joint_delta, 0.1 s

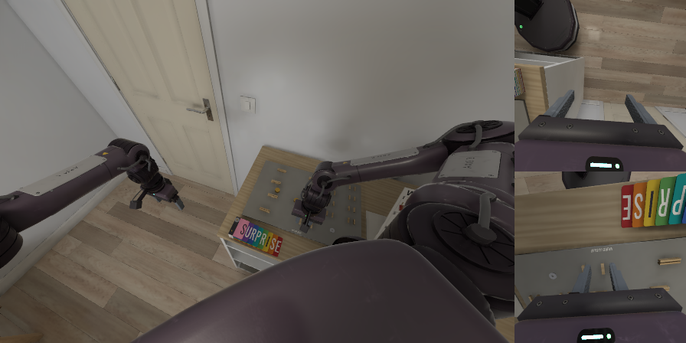R joints 80 78 -123 121 -53 -23 -7, 287 -321 79, 0 0 -100, 73 68 0, 33. L joints 83 20 -105 63 -71 2 89, 573 137 135, 0 0 -100, 71 70 0, 96. Torso joints 900. Base. Head -26 52. Camera 124 -35 754, 56 -27 -79, -44 -90 0

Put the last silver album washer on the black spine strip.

R487615492495532511371500 L500500500498500501499500 B500500500
